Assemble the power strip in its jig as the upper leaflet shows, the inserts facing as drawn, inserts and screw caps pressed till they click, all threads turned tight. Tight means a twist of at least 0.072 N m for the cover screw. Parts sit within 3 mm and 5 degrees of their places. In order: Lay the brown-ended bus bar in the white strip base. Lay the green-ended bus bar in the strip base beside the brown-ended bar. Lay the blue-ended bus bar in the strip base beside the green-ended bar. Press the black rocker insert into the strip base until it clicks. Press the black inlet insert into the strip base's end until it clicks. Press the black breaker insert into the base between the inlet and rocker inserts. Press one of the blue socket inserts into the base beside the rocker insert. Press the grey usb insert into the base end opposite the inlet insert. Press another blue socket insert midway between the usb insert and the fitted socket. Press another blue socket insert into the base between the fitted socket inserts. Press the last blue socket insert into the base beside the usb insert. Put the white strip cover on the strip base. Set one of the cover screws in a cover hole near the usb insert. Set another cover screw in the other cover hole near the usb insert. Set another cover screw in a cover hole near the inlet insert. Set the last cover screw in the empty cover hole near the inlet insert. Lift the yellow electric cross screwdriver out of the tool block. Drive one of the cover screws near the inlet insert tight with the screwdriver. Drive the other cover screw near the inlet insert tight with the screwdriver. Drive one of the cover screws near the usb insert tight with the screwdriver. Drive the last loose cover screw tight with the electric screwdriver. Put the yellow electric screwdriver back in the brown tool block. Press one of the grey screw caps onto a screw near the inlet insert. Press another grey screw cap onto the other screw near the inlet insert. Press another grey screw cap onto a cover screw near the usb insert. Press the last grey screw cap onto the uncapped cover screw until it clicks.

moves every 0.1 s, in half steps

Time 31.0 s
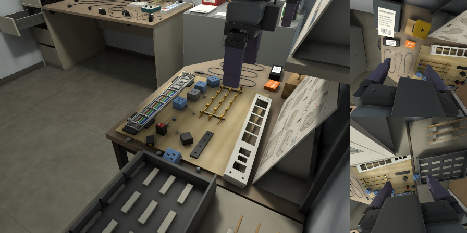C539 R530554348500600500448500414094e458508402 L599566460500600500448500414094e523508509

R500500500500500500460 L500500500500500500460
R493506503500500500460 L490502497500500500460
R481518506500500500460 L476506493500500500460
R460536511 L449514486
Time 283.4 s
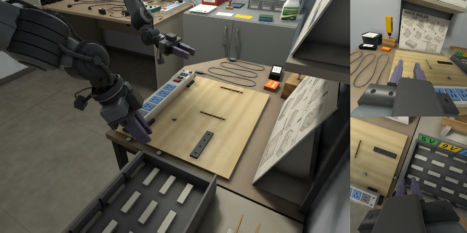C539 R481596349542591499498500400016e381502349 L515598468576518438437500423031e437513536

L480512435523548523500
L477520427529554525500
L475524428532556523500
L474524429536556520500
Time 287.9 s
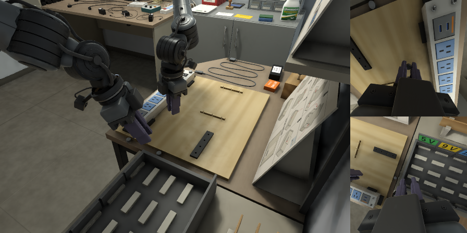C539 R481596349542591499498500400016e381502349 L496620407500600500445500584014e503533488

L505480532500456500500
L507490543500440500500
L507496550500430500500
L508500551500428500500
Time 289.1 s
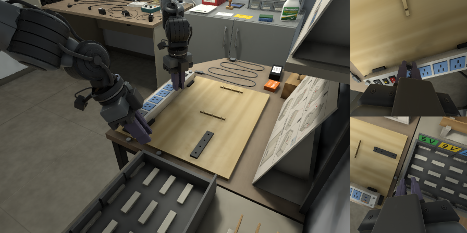C539 R481596349542591499498500400016e381502349 L501617439499600500418499443014e485535523

L507498550502428499500
L508498551502428499500
L509498550500428500500
L507500550500428500500
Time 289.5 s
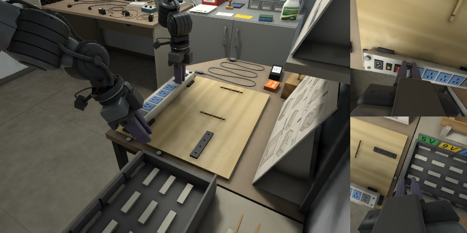C539 R481596349542591499498500400016e381502349 L503617450499600499460499408014e476533530

L506500548502428499500
L508498549502428499500
L508498551500428500500
L507500550499428498500
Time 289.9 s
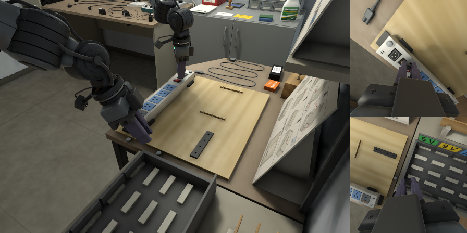C539 R481596349542591499498500400016e381502349 L504616461499600499515499401014e464529533

L507500550502428499500
L508498549502428499500
L508498551502428499500
L507500550500430500500
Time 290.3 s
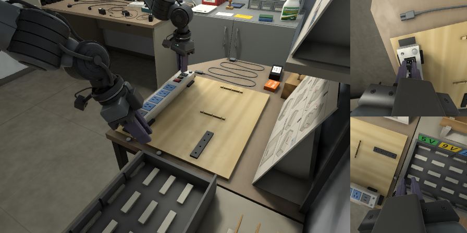C539 R481596349542591499498500400016e381502349 L506616472500600500565500424014e450524529

L506504541500440500500
L505508532502452499500
L503508521502470499500
L500508512500486500500
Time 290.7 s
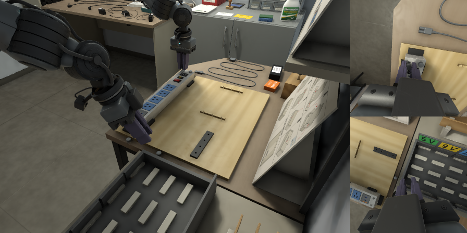C539 R481596349542591499498500400016e381502349 L507617479500600500585500448014e441521521

hold
hold
hold
L502500499
L503502498
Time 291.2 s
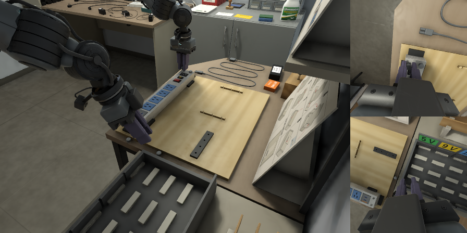C539 R481596349542591499498500400016e381502349 L507618479500600500586500448014e440521520

L503504498
L502504499
L501504502
L501506502
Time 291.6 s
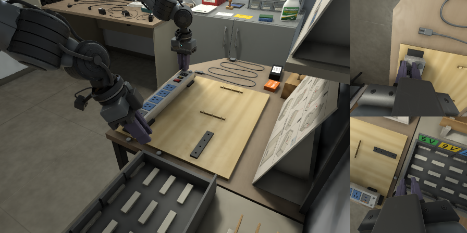C539 R481596349542591499498500400016e381502349 L507619479500600500586500448014e441521519

L501506502e508504509
L501504502e510504517
Le508502514
L499504503
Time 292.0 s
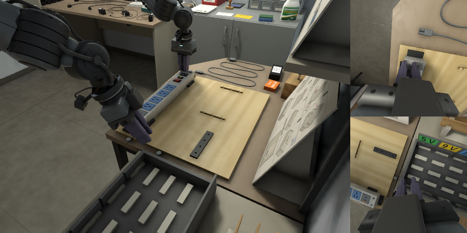C539 R481596349542591499498500400016e381502349 L507619479500600500586500448014e442522521

L500508500
L500512500
L499512498
L499514498
